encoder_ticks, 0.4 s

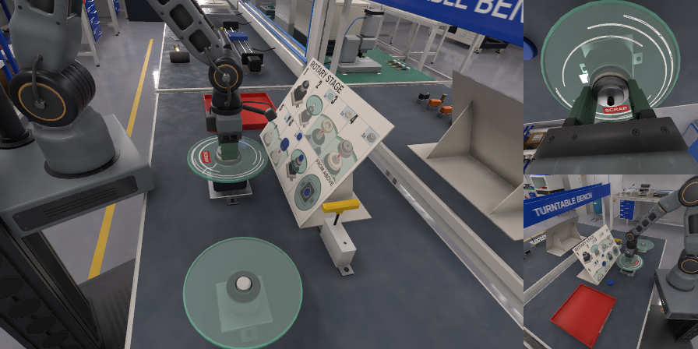R joints 31 13 129 0 37 -7, 351 -177 124, 0 -1 -100, -40 -92 0, 51. Torso joints 557. Base. Camera 51 -678 511, 50 60 -63, 80 -60 6
2402,2199,3521,2044,2468,1968,51,557,0,0,2048

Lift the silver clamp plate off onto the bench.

2402,2191,3520,2044,2477,1968,40,557,0,0,2048
